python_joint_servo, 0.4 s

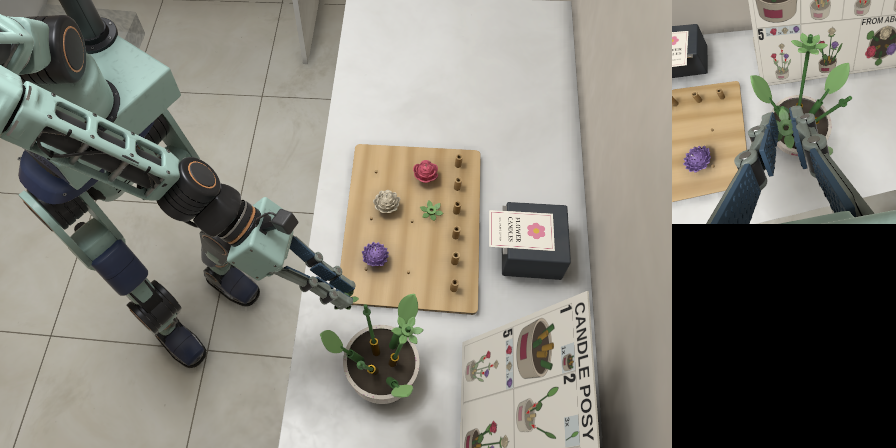R joints 52 40 53 124 22 -14 101, 614 12 219, 70 23 -68, 50 -84 23, 17. Torso joints 420. Camera 916 -268 1162, -35 34 -87, 78 62 -7
arm.servo_j([0.908, 0.698, 0.930, 2.168, 0.393, -0.246, 1.768])
arm.gripper.move(0.017)
torso.move(0.420)

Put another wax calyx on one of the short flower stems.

arm.servo_j([0.794, 0.716, 0.867, 2.089, 0.445, -0.247, 1.759])
arm.gripper.move(0.013)
